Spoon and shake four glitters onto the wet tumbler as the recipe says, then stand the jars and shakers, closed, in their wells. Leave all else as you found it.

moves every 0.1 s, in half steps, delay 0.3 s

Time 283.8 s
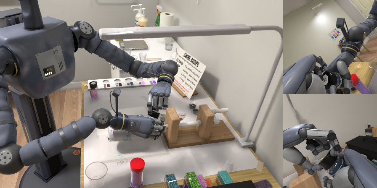C534 R519649427560552560578478441024t515528624i521567625m504569625r488568622l472570609e401647377 L515637424489582444534556576022t519479607i517428608m506455563r490457556l478458551e499646531

Rt499493502i500502501m500500501
Rt499500501i500499501m500497501r500496500l500496500
Rt499501501i500497500m500496500r500495500l500495500
Rt500504500i500495500m500495500r500495500l500495500
Rt500505500i500495500m500495500r500495500l501495500 Lt500478491
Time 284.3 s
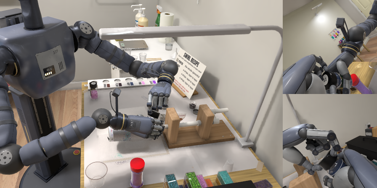C534 R519649427560552560578478441019t515531624i521564625m504566625r488567622l472569609e401647377 L515637424489582444534556576022t519479607i517428608m506455563r490457556l478458551e499646531

Rt500499500i500501500m500495500r500495500l501495500
Rm500495500r500495500l500496500
R500500500m500495500r500495500l500496500
Rm500495500r500494500l500496500
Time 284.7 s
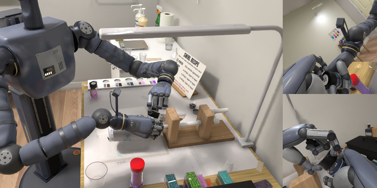C534 R519649427560552560578478441012t515533625i521561626m504560626r488560622l472562609e401647377 L515637424489582444534556576022t519479607i517428608m506455563r490457556l478458551e499646531

Rm500494500r500495500l500496500
Rt502516495i500493498m500497498r500499500l500498500
Rt504531486i499484494m500494495
Rt505539478i499479491m501492494
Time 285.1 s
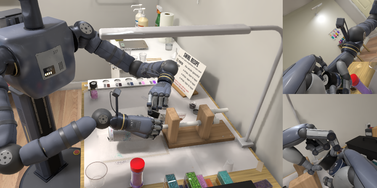C534 R519649427561552560578478441011t515532624i521562625m504554626r488553622l472557609e401647377 L515637424489582444534556576022t518479607i517428608m506455563r490457556l478458551e499646531

Rt503528484m501494496l501497499
Rt502523488
Rt502522489
hold
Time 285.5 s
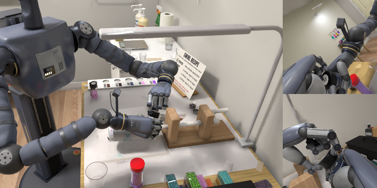C534 R520649427561552560577478441000t517547619i522556623m505547621r488553622l473555609e401648377 L515637424489582444534556576022t519479607i517428608m506455563r490457556l478458551e499646531

Rt502523488 Lt498478491
Lt499483494i503517493
Lt499494498i501506498
Lt500501500i500499500
Lt500503500i500498500
Lt499504500i500497500
Rt501522489l501498499 Lt499505501i500496500
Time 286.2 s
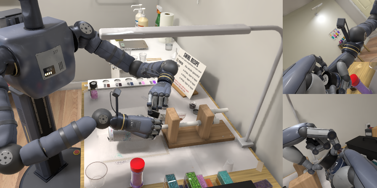C534 R520649427561552560577478441000t517546619i522555623m505546621r488553622l473554608e401648377 L515637424489582444534556576022t519479607i516428608m506455563r490457556l478458551e499646531

Lt498508506i498490506m500501505r500502503l501502503
Lt498506505i498492506m500500506r500503504l500501503
Li499496503m500500506r500502506l500501504
Li500501500m500500506r500501505
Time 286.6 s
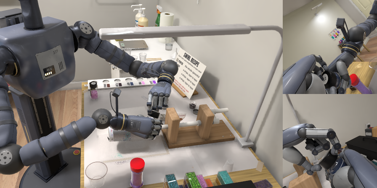C534 R520649427561552560578478441000t517546619i522555622m505546621r488553622l474553608e401647377 L515637424489582444534556576032t518486610i516421611m506456564r490458557l478459552e499646531

L500500500500498500500t499500500r500500504
L500500500501494503500m500500503l500500502
L499498502502490508500r500500502
L499498502504480516500m500500501r500500502
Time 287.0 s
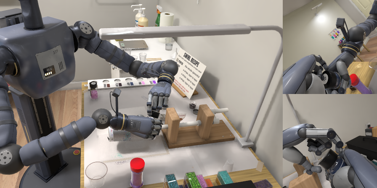C534 R519649427561552560578478441000t517546619i522555622m505546621r488553622l474553608e401647377 L515637424489582444533556576037t516489613i515417614m506456572r490460564l478460556e499646531

Rt501521490 L499498502505472522500l501500501
L499498502507468523500
L499498502508466526500
L499498502508466526500l500501501
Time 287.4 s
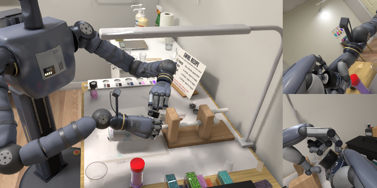C534 R520649427561552560578478441000t517546619i522555622m505546621r488553622l474553608e401647377 L515637424487582445516556581037t515489613i515417614m506456574r490460566l478460558e498647534

L502498501508466526500
L502496501507464527500
L499498502507464527500
L499498502508466526500l501500501
